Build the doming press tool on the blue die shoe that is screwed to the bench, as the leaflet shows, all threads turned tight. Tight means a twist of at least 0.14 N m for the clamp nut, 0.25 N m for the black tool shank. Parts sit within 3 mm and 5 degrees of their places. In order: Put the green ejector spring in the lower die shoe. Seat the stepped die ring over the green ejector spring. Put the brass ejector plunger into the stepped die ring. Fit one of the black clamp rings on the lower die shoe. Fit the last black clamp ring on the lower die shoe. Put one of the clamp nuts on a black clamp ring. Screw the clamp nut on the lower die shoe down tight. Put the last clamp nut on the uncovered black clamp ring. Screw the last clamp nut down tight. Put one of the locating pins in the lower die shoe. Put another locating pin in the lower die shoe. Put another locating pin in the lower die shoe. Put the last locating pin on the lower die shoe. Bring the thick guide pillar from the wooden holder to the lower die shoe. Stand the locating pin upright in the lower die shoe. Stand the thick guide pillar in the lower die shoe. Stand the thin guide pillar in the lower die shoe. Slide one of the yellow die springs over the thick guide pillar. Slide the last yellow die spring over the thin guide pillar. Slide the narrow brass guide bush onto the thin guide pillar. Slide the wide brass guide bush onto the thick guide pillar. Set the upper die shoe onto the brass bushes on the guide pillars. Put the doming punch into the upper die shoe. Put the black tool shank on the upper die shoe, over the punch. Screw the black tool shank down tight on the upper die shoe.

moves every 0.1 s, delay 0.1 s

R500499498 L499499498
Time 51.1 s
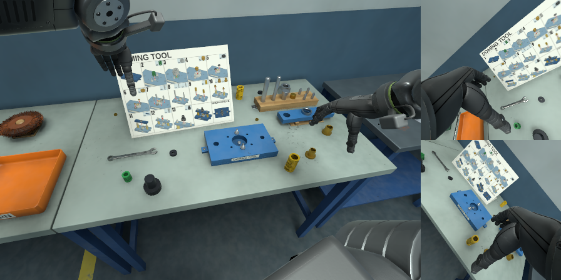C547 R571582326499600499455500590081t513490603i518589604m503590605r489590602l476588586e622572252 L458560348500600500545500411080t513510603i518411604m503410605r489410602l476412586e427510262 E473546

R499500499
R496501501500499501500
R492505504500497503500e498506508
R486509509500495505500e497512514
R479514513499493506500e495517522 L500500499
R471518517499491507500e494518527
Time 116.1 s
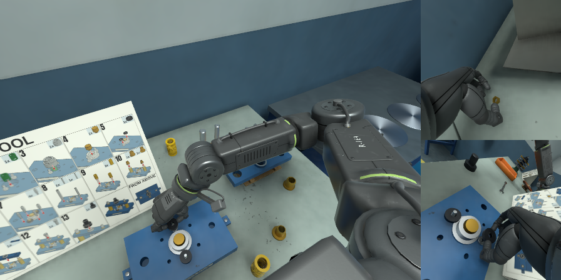C547 R479628295500600500411500454013t514522590i514556592m505538553r492536547l481535543e571574325 L345639294500600500495500400019t513483591i514439592m505464562r492466556l482468550e377567213 E473546

hold
R502500501
R502501502
R502502502
R501503501
R501505500
R501507499
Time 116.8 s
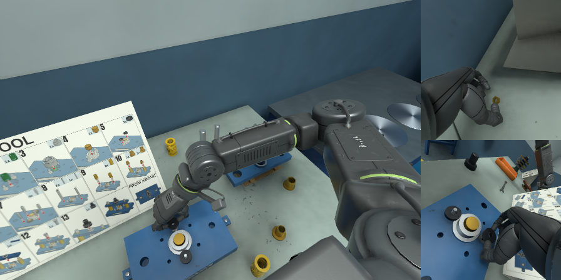C547 R480629296500600500411500454013t514522590i514556592m505538553r492536547l481535543e571574325 L345639294500600500495500400019t513483591i514439592m505464562r492466556l482468550e377567213 E473546

R501511499t499504499i502491496
R501513499
R501511499
hold
hold
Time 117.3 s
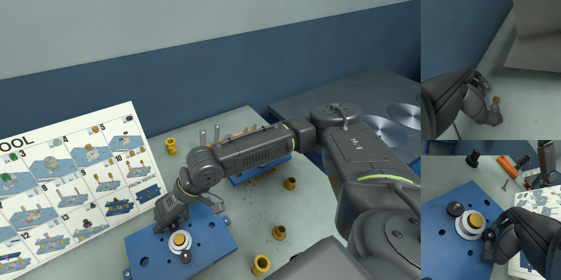C547 R479633296500600500411500454013t514521591i515556592m505538553r492536547l481535543e571576324 L345639294500600500495500400019t513483591i514439592m505464562r492466556l482468550e377567213 E473546

hold
Rt500504498i501494497 L500501498500502500500t501497500i500503500
Rt500501499i500498499 L499504497500504500500t501495500i500505500
R501499500t500499500i500501500 L499508497500506500500i500505500
R501497500t500498500i500501500 L500511498500506500500t500497500i500505500
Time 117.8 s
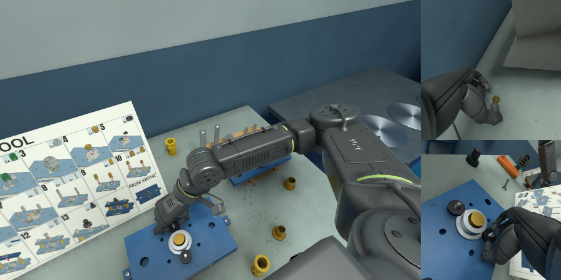C547 R479634296500600500411500454013t514521591i515556591m505538553r492536547l481535543e570577324 L344640294500600500493500400015t514481591i514442592m505464562r492466556l482468550e377568213 E473546

R501488501500502500500t500497500i500502500 L501509499t500498500i500505500
R503478503500503500500i500502500 Lt500498500i500505500
R509466513500507500500t499495500i499506500m500500501r500499501l500499501 Lt500497500i500505500
R517461525500510500500t499494500i499507500m500499505r500498503l500500502 Lt500497499i500505500
R525462540500512500500m500498506r500499505l500499503 Lt500497500i500505501
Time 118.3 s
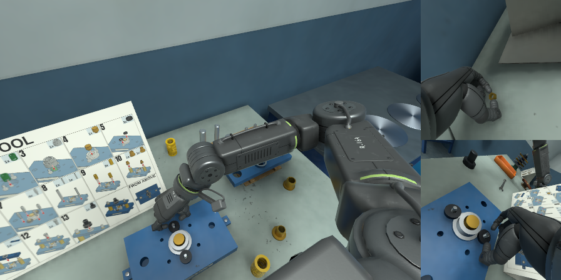C547 R480628297500600500410500457019t513517591i515560592m505538553r492535547l481535543e572574324 L344643294500600500488500401007t514476591i515449591m505464562r492466556l482468550e378570215 E473546

R531468549500513500500t500498500i499503500m500499506r500499504l501498503 Lt501500500i500501500
R534472555500513500500m500500505l501498504 Lt500499499i500501499r500500499l501500499
R535474557500513500500r500500502l500500503e534479483 Lt501497498i501503498m500500497r500500497l501500498
R535475558500513499500r500500502
R535475558500513499500l500500501 Lt501496499i501504499l501500498
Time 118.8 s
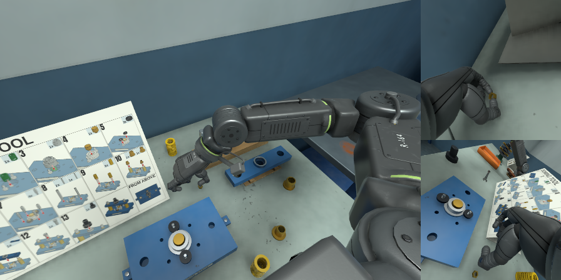C547 R492615316499600500404499473026t513513591i513566592m505536561r492534553l482533548e587565319 L344643294500600500488500401004t514474590i515452591m505464561r492466554l482467549e378570215 E473546

R535475558500513500500r500500502l501499501 Lt500496499m500500497r500500498l501500498
R536475558500513500500 Lr500500498
R536475558500513500500 L501497499m500500497r500500498l500500498
R535475557500513499500 L501494499
R535474557500513499500 L500488499m500500498r500500498l500499498
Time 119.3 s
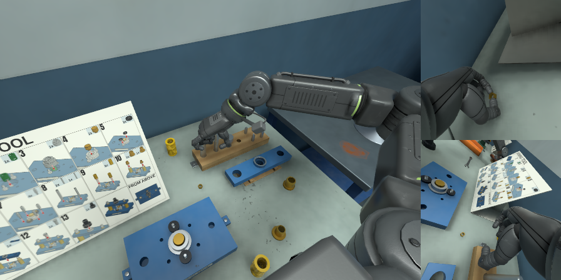C547 R506605339499600500400499491026t513513591i513566592m505537562r492534555l482533550e596560313 L344643294500600500488500401003t514474590i516452591m505464557r492466551l483467546e377570215 E473546

R534475556501512499500 L500483499e498489499
R532477552501511500500 L500477499
R527481544501510500500 L501474499
R518487529 L501479499i500504498m500499499r500499499l500499499
hold
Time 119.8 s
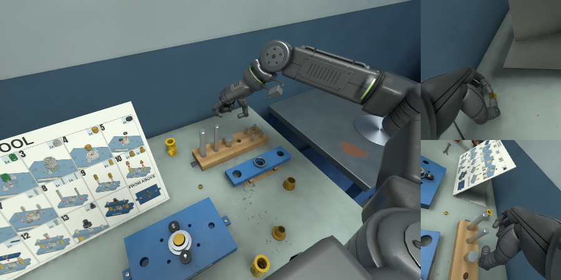C547 R519596361499600499400499507026t513513591i513566592m505537562r492534555l482533550e597558312 L344636294500600500488500401003t514474590i516452591m505464555r492466549l482466544e377566213 E473546

hold
R501499500
hold
R501500499
L503495496
L506487489
